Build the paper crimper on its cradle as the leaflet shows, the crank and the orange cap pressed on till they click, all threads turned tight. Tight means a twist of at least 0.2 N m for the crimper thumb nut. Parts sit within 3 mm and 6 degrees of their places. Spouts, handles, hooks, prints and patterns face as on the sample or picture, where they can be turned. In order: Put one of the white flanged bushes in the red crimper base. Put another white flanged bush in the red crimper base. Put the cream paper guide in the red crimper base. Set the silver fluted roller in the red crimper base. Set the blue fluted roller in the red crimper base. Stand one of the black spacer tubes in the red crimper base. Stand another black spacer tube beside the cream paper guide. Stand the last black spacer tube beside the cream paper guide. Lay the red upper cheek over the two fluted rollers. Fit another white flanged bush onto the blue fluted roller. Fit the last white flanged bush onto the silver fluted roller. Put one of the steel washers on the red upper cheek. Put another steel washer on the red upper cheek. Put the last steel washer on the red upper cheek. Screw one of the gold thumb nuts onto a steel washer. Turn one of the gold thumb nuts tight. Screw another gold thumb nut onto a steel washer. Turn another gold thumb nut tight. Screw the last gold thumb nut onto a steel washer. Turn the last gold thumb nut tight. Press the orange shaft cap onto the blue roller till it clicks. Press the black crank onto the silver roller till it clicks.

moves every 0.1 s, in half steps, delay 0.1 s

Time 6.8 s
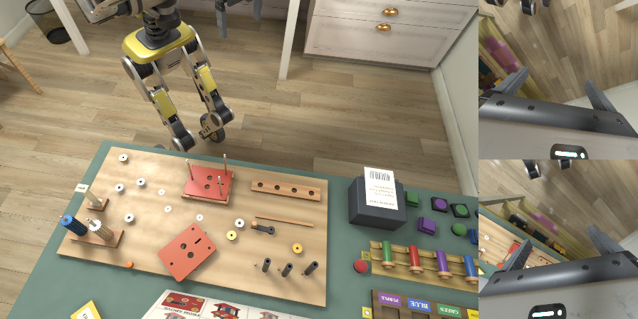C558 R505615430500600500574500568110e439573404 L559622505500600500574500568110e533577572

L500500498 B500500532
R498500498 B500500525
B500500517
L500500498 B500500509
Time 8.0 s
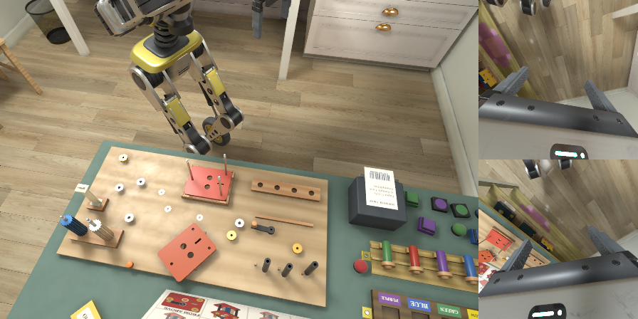C558 R526615427500600500565500576110e464573393 L572622508500600500565500576110e538577571

B566500501
B568500500
B567500500
B565500501
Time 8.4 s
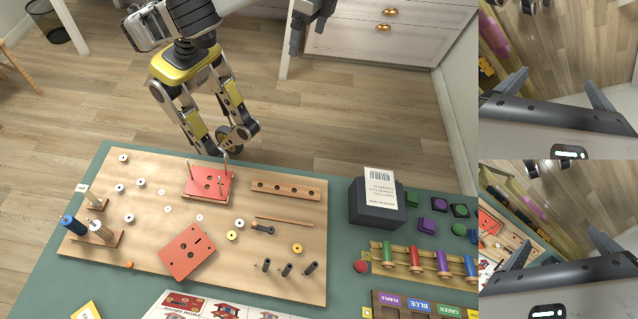C558 R548615408500600500565500576110e485573375 L593622490500600500565500576110e559577553

B560500501
B554500501
B547500500
B538500500
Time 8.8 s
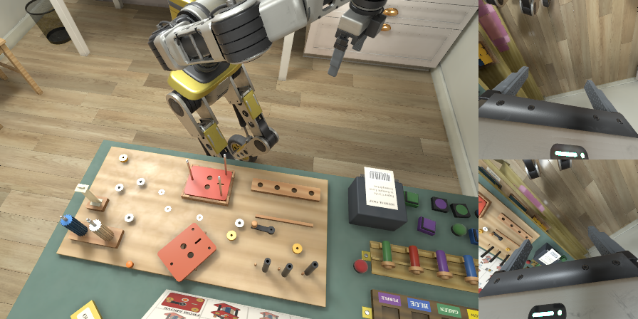C558 R570615390500600500565500576110e509573355 L615622471500600500565500576110e583577533

B528500500
B517500500
hold
B500500494
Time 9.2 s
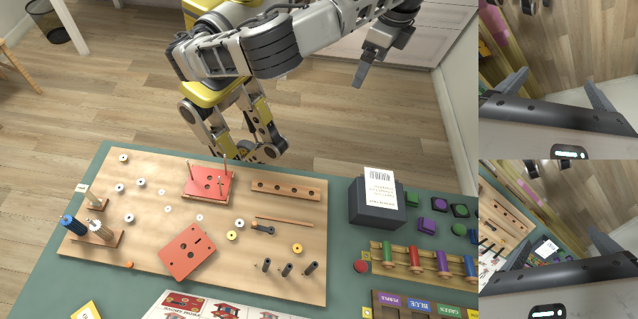C558 R578615383500600500565500576110e515573350 L623622464500600500565500576110e589577527

B499500485
B501500474
R500500496 L502500496 B502500465
B502500455
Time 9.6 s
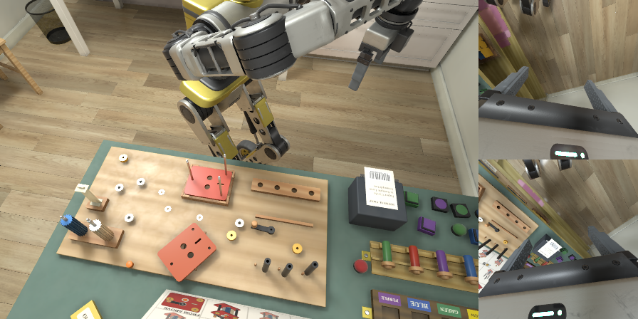C558 R575615380500600500568500573110e511573349 L624622459500600500568500573110e592577524

B502500447
B503500439
L500500498 B503500433
R499502498 B503500427
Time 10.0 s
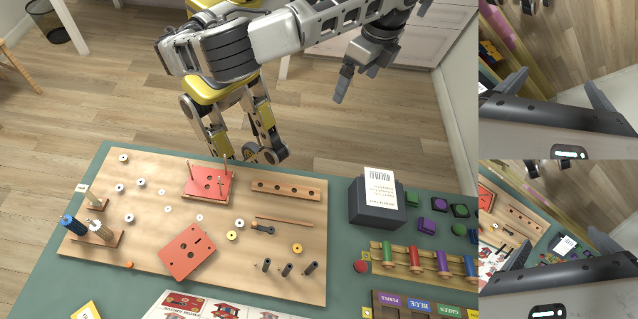C558 R565615368500600500578500562110e497573347 L625622439500600500578500562110e604576507

B502500423
B502500421
B503500419
B503500419
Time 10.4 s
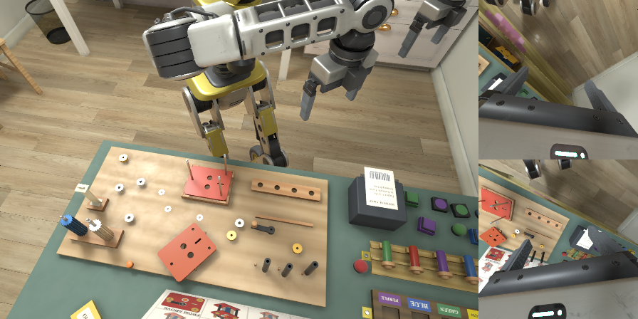C558 R546615354500600500590500543110e476573350 L621622410500600500590500543110e616576481

B503500420
B503499423
B503499426
B502500431
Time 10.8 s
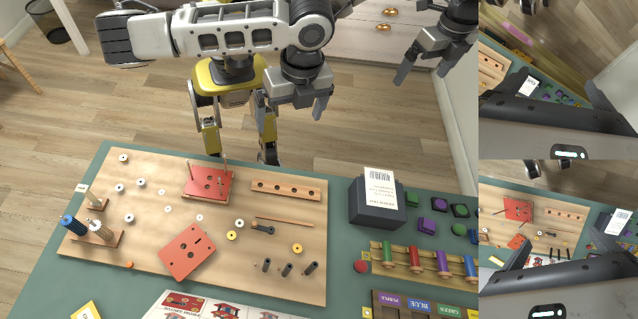C558 R521615344500600500598500518110e449573359 L608622378500600500598500518110e622576445

B502500438
B502500446
B502500453
B501500462
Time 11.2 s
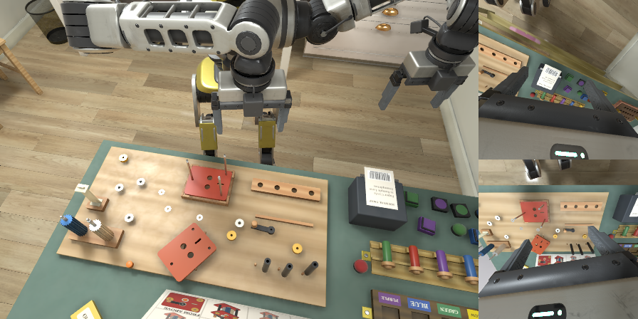C558 R505615341500600500600500502110e439573366 L596622361500600500600500501110e621576428

L502500501 B501500472
R502498501 B500500482
R503500499 L503502502
hold
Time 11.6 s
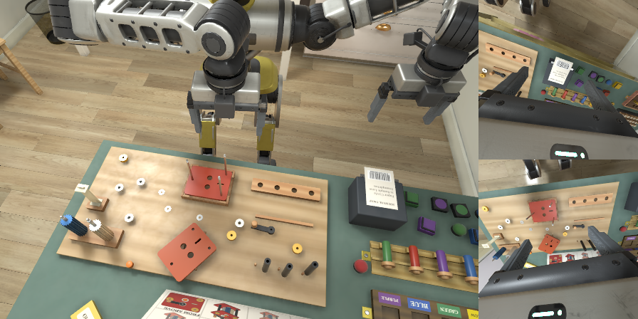C558 R496615341500600500600500492110e432573372 L589622352500600500600500492110e619576417

R502500501
hold
hold
R500500500 E494501
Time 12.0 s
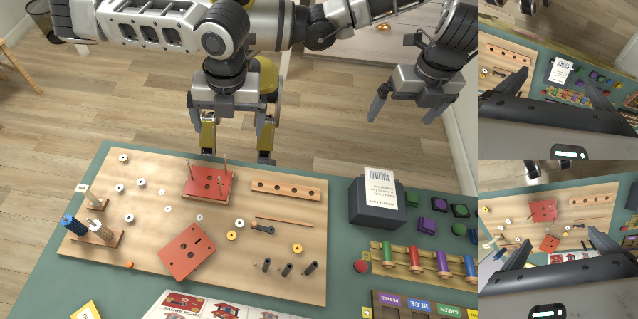C558 R496615341500600500600500492110e433573372 L589622352500600500600500492110e620577417

E472504
E440508
E406513
E381516
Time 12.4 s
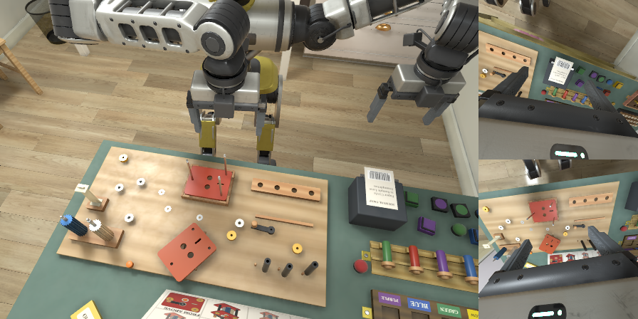C558 R496615341500600500600500492110e433573372 L589622352500600500600500492110e620577417

E371518
E377517
E400514
E435509
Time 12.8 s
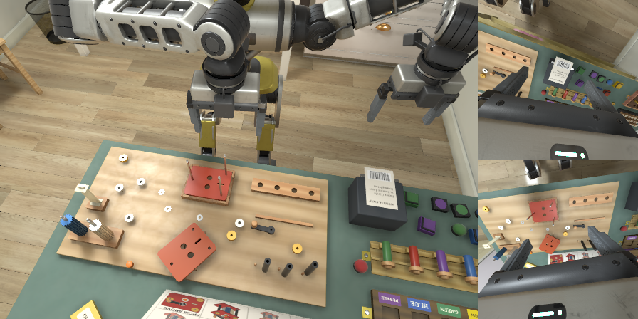C558 R496615341500600500600500492110e433573372 L589622352500600500600500492110e620577417

hold
hold
hold
hold
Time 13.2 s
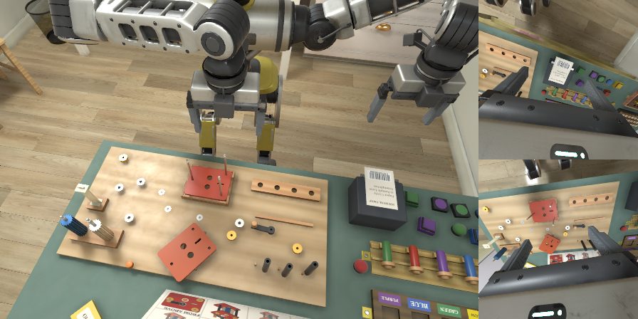C558 R496615341500600500600500492110e433573372 L589622352500600500600500492110e620577417

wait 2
R482500501500506500500
R460502505500512500500
R438526507500516500500
R425554506500516500500
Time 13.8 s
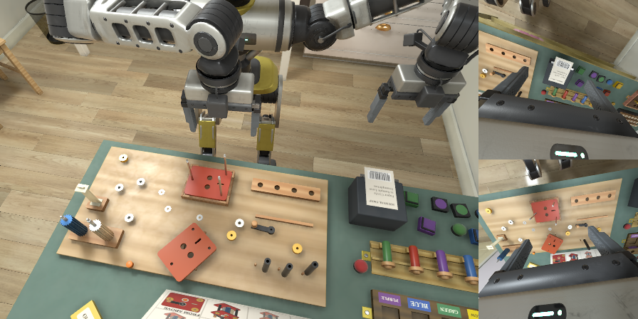C558 R492615341500600500599500488110e429573373 L589622352500600500600500492110e620577417

R419568508500516500500
R417570508500518500500e419530522
R418568510500518500500e424530527
R417568508500516500500e429534528
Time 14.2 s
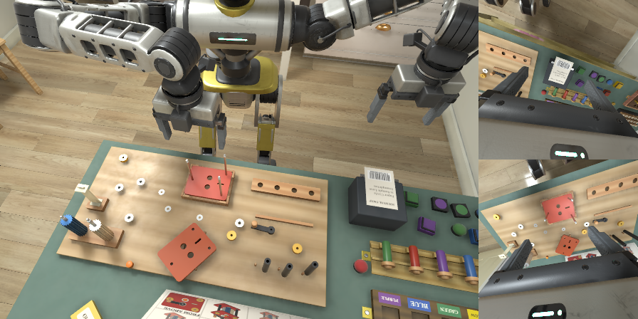C558 R476628343500600500597500476110e412579376 L589622352500600500600500492110e620577417

R417568508500516500500e432536531
R417570508502516499460e437538534
R419568508500516500460
R419568508501516502460
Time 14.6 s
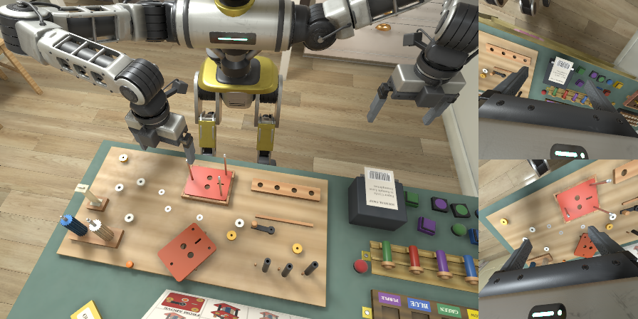C558 R458643345501600500593499464110e396587383 L589622352500600500600500492110e620577417

R417568508501518502500
R419570508500518500500
R427574507500516500460
R439576506500514500471
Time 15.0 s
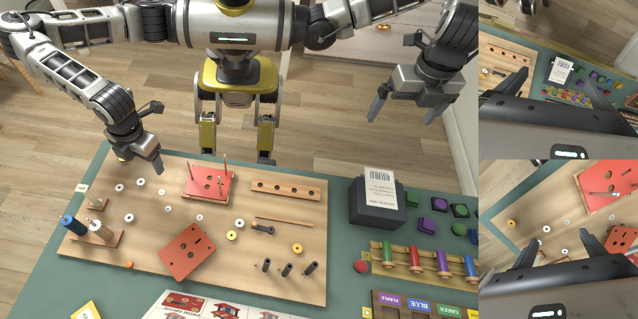C558 R439660347501600500587499451057e383598394 L589622352500600500600500492110e620577417

R460570505501514502500e482524519
R480558501501510502500
R494534500498506501500
hold
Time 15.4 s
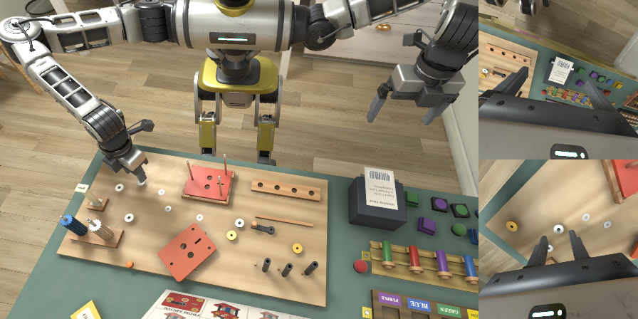C558 R431673348500600500583500444041e381602396 L589622352500600500600500492110e620577417

R500500500500500500500
R502500499
hold
hold
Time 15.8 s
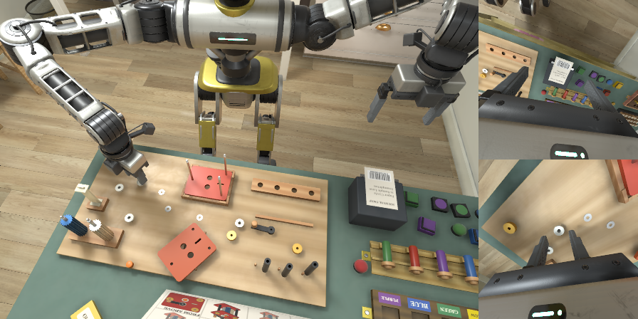C558 R431674348500600500583500443041e381603396 L589622352500600500600500492110e620577417

hold
R502516499500500500491
R504530501
R502534501
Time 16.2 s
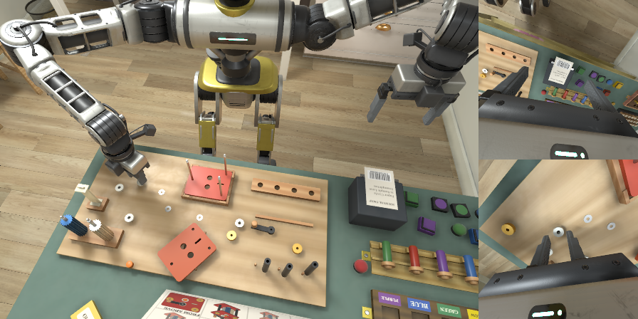C558 R432677348500600500582500443032e381604395 L589622352500600500600500492110e620577417

R500528500
R500516500
R500506500
hold
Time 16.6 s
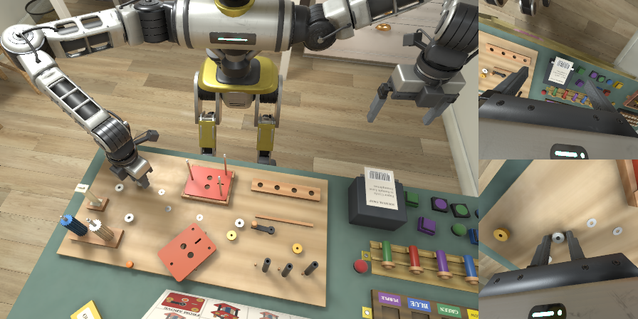C558 R432681348500600500583500443032e381606395 L589622352500600500600500492110e620577417

R500500500500500500477
hold
hold
hold
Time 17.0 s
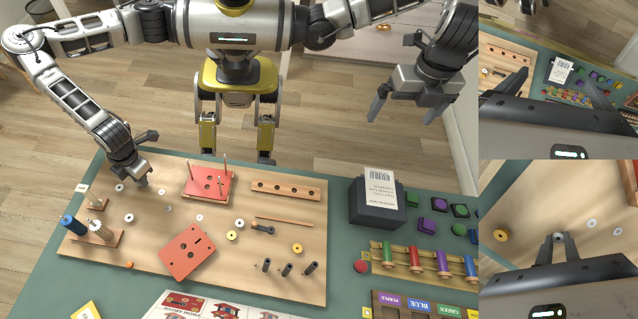C558 R432681348500600500583500444022e381606395 L589622352500600500600500492110e620577417

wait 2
R500474500500504500500
R504444499500508500500
R516420498500514500500
R531412498500520500500e512458492
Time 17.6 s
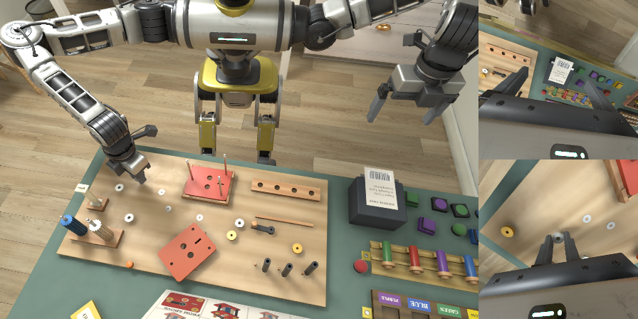C558 R432674348500600500580500440022e381604396 L589622352500600500600500492110e620577417

R548412495500522500500
R562420493502524499500
R576432490502522499500
R584440487500522500500
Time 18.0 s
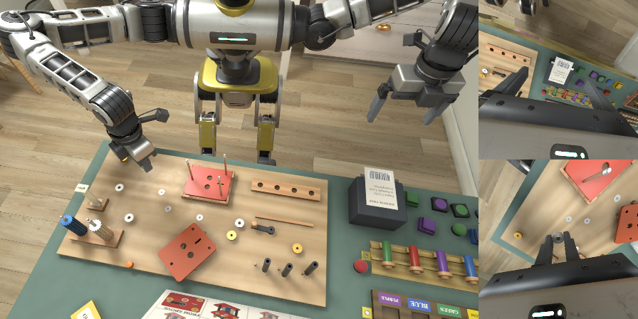C558 R443656346500600500569500427022e386595391 L589622352500600500600500492110e620577417

R589446490500522500500e560456454
R590450490499522498500
R592466489499526498500
R592486487500530500500
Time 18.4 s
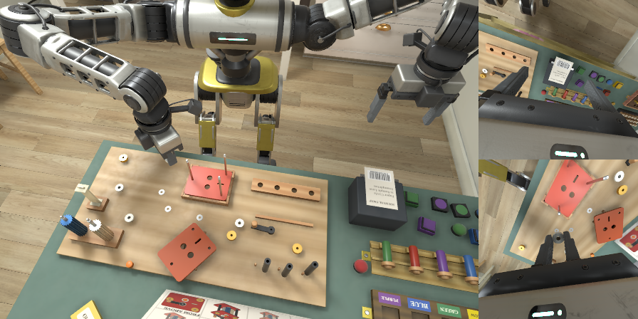C558 R463644344500600500556500417022e398586381 L589622352500600500600500492110e620577417

R580518490500532500500
R560548492499530498500
R536570494499526498500e530518475
R520580497499524498500e519522480
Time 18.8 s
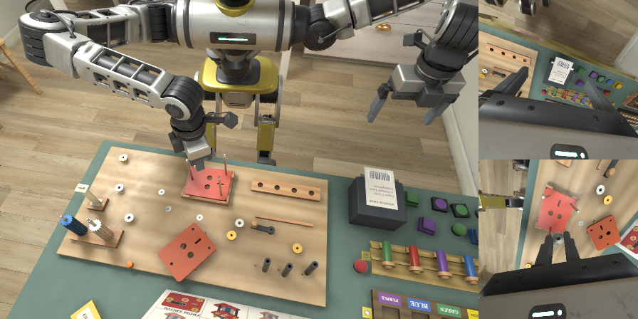C558 R478650342500600500536500407022e412585373 L589622352500600500600500492110e620577417

R508584500500520500500
R502584501500516500500
R500574500500514500500
R500558500500512500500
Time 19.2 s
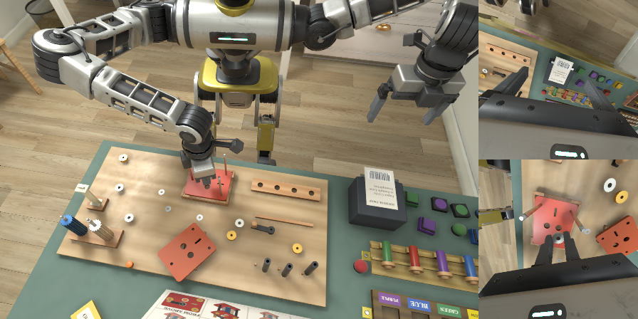C558 R480669342500600501521501402022e416593368 L589622352500600500600500492110e620577417

R498534501
hold
hold
hold
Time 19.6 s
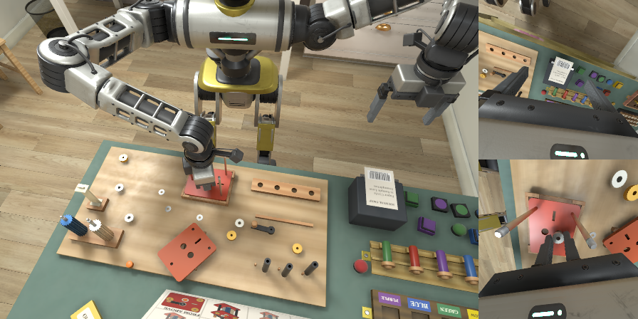C558 R480674342500600500518500402022e416595367 L589622352500600500600500492110e620577417

R501504498
R501506498
R499508498
R500508500
R500508500
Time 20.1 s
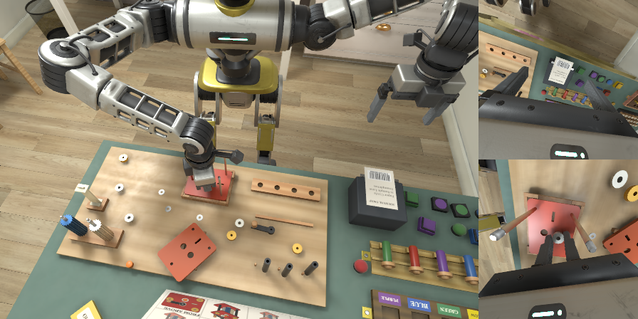C558 R480675342500600501519501402022e417596367 L589622352500600500600500492110e620577417

R500506500
R500504500
hold
hold
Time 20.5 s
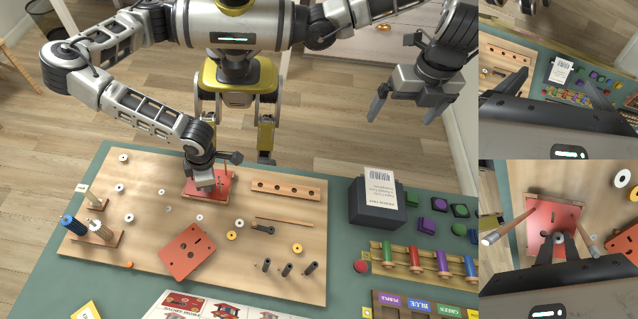C558 R480676342500600500519500402022e417596366 L589622352500600500600500492110e620577417

R500508500
R500516500
R500520500
R500522500
R500520500
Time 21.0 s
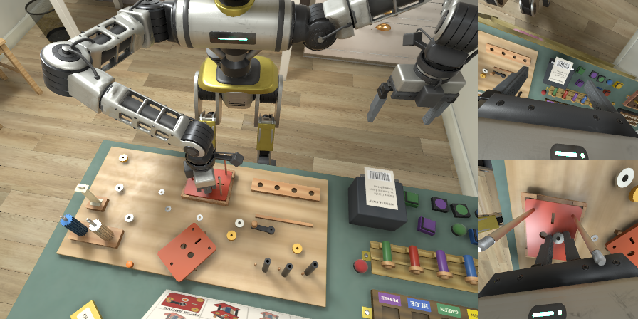C558 R480677342500600500519500402022e417597366 L589622353500600500600500492110e620577417

hold
hold
R500510500
R500502500500500500510
R500500500500500500508
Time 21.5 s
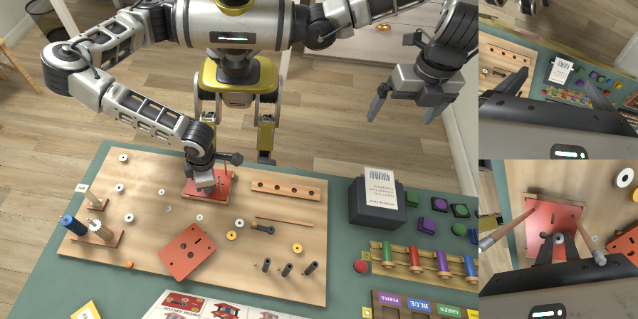C558 R480677342500600500518500402025e417597366 L589622353500600500600500492110e620577417

R500494500
R500470500
R502442499e495466512
R500414500e493450519
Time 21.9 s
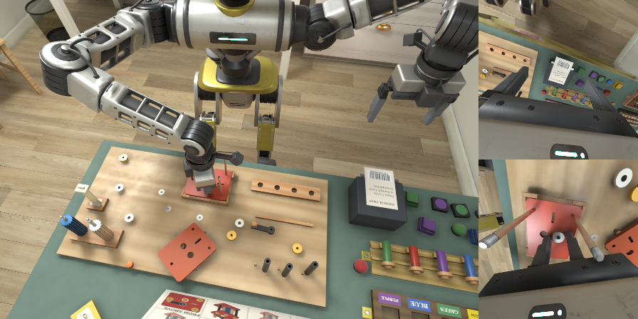C558 R480674342500600500518500402030e416594367 L589622352500600500600500492110e620577417

R498398499
R486396494
R472406487
R444436476
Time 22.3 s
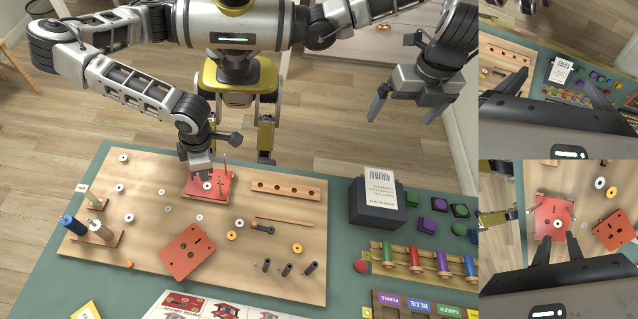C558 R479655341500600500519500402030e414586371 L589622352500600500600500492110e620577417

R418470466
R406508461
R406532461500500500511e452524521
R409544463e458526520
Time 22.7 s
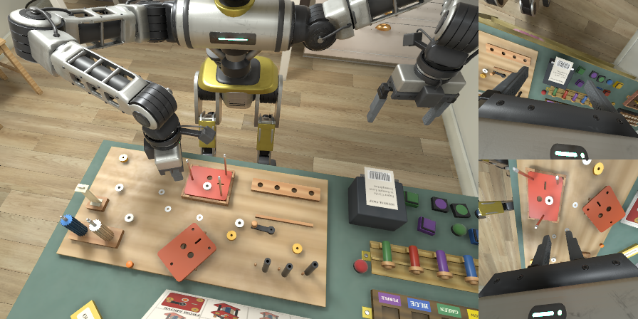C558 R463647335500600500518500402030e405586377 L589622352500600500600500492110e620577417

R409546463
R409546463
R411548464
R421554468
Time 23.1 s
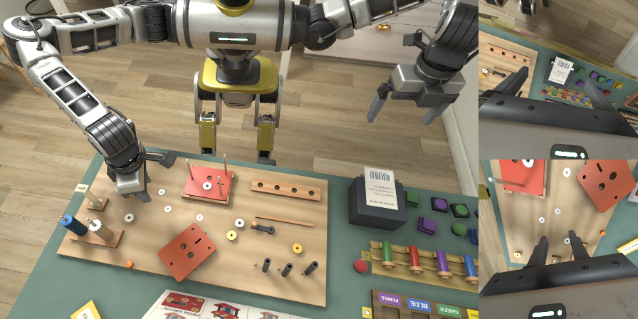C558 R441658326501600500519500402041e395594381 L589622352500600500600500492110e620577417

R434560472
R462564483
R486558494499500502500
R498536501
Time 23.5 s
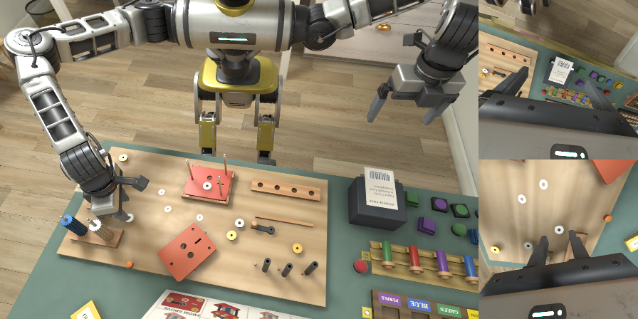C558 R430669321501600500519500402041e393600381 L589622352500600500600500492110e620577417

hold
hold
hold
hold
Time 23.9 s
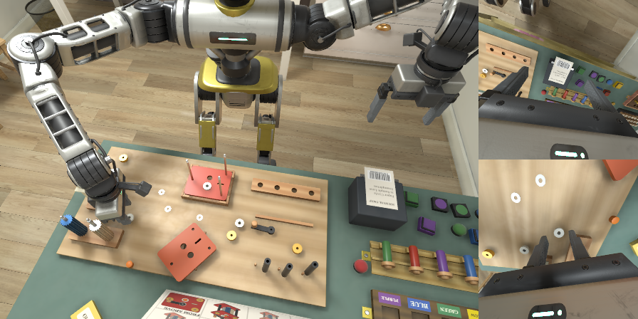C558 R430674321500600500519500402041e393602381 L589622352500600500600500492110e620577417

hold
R499516498500500500491
R499534498e506508492
R500538500
R500530500
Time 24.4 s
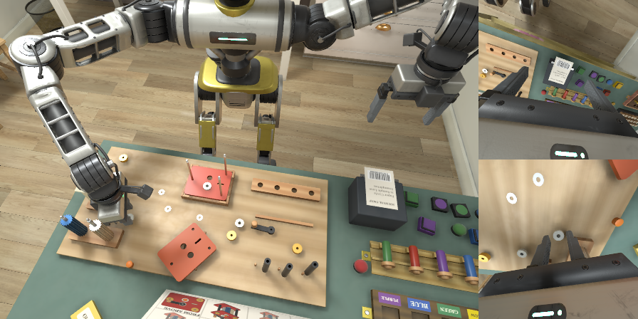C558 R430678321500600500519500402032e393603380 L589622352500600500600500492110e620577417

R500518500
hold
hold
R500500500500500500478
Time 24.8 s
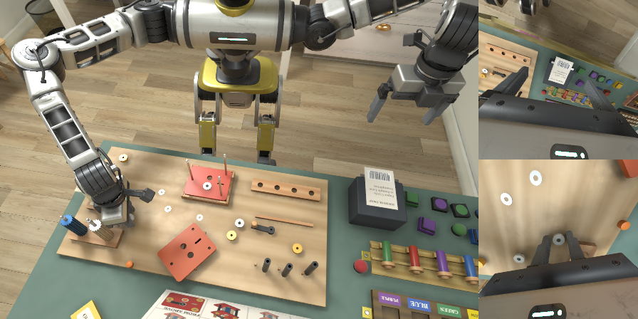C558 R430681321500600500519500402032e394604379 L589622352500600500600500492110e620577417

hold
hold
hold
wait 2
R502470499500498500500
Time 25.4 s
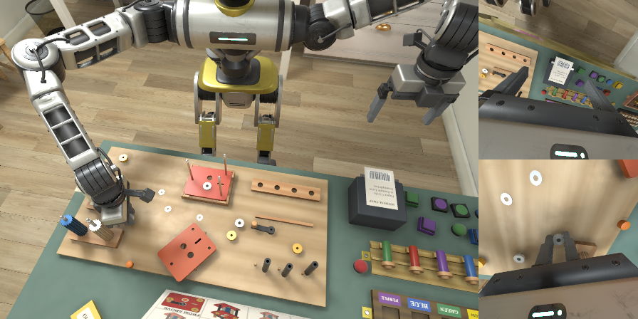C558 R430681321500600500519500402021e394604379 L589622352500600500600500492110e620577417

R505436503500494500500
R515410508500490500500
R528402517500486500500
R546404525500484500500
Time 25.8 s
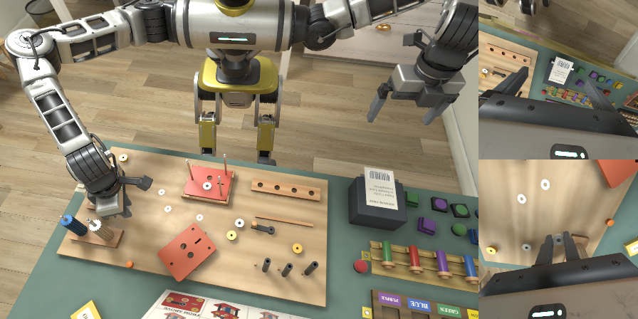C558 R432667322500600499524499403021e393600381 L589622352500600500600500492110e620577417

R563414533502484499500e515454502
R578430541502486499500
R586444547500486500500
R590452550500486500500
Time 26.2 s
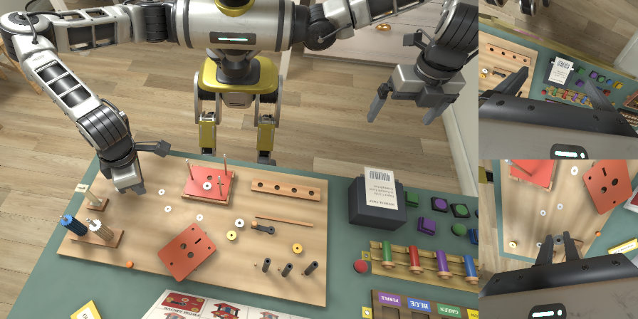C558 R446650330500600499535499406021e396590382 L589622352500600500600500492110e620577417

R592458549500486500500
R595470551500484500500e545468482
R595486553502482499500e550472478
R588514548502480499500
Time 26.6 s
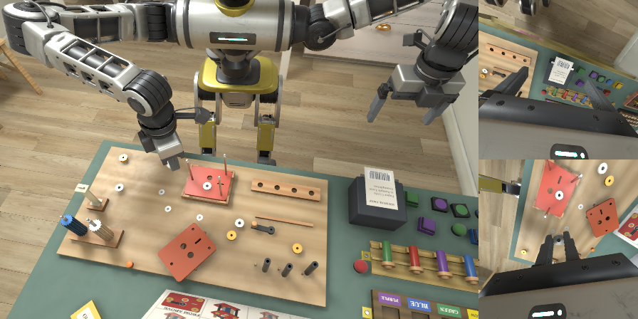C558 R468642342499600499547500412021e406582378 L589622352500600500600500492110e620577417

R573542540500480500500
R553568527500482500500
R534582518499484498500
R517590510499486498500
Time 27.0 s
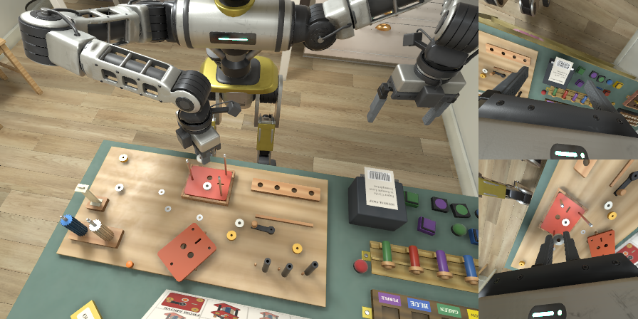C558 R480653348499600499557500418021e413584373 L589622352500600500600500492110e620577417

R507590504500488500500
R502580501500490500500e512536482
R500566500500492500500e509528487
R500538500e504518493
